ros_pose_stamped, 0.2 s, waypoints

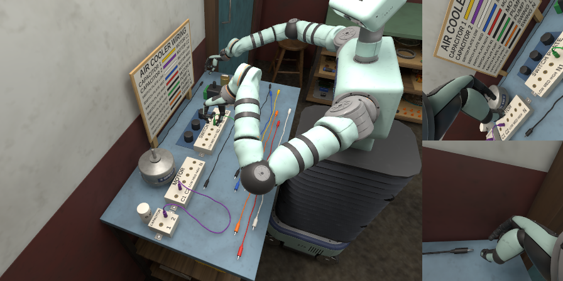R 724 -287 813, 28 50 -82, 87 -50 0, 12, tips 12 22 104, 13 57 105, 5 36 62. L 490 258 986, 0 26 -97, -100 0 0, 12, tips 12 -22 104, 13 -57 105, 5 -36 62. Base. Camera 259 848 1581, 25 -63 -74, -93 -36 -2
right_pose: {position: {x: 0.7243, y: -0.2873, z: 0.8131}, orientation: {x: -0.826, y: -0.477, z: -0.259, w: 0.150}}
right_gripper: {position: 0.0118}
right_thumb: {thumb_x: 0.0122, thumb_y: 0.0221, thumb_z: 0.1044}
right_index: {index_x: 0.0129, index_y: 0.0569, index_z: 0.1053}
right_middle: {middle_x: 0.0048, middle_y: 0.0362, middle_z: 0.0624}
left_pose: {position: {x: 0.4900, y: 0.2579, z: 0.9858}, orientation: {x: -0.701, y: 0.701, z: 0.091, w: 0.094}}
left_gripper: {position: 0.0121}
left_thumb: {thumb_x: 0.0124, thumb_y: -0.0219, thumb_z: 0.1044}
left_index: {index_x: 0.0126, index_y: -0.0571, index_z: 0.1048}
left_middle: {middle_x: 0.0054, middle_y: -0.0361, middle_z: 0.0620}
base: {forward: 0.0000, left: 0.0000, turn_left: 0.000}

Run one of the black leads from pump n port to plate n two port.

right_pose: {position: {x: 0.7246, y: -0.2883, z: 0.8141}, orientation: {x: -0.827, y: -0.477, z: -0.259, w: 0.149}}
right_gripper: {position: 0.0124}
right_thumb: {thumb_x: 0.0121, thumb_y: 0.0219, thumb_z: 0.1044}
right_index: {index_x: 0.0129, index_y: 0.0570, index_z: 0.1056}
right_middle: {middle_x: 0.0047, middle_y: 0.0362, middle_z: 0.0625}
left_pose: {position: {x: 0.4901, y: 0.2586, z: 0.9854}, orientation: {x: -0.702, y: 0.701, z: 0.089, w: 0.091}}
left_gripper: {position: 0.0120}
left_thumb: {thumb_x: 0.0125, thumb_y: -0.0214, thumb_z: 0.1043}
left_index: {index_x: 0.0123, index_y: -0.0576, index_z: 0.1049}
left_middle: {middle_x: 0.0053, middle_y: -0.0362, middle_z: 0.0622}
base: {forward: 0.0002, left: -0.0010, turn_left: 0.000}
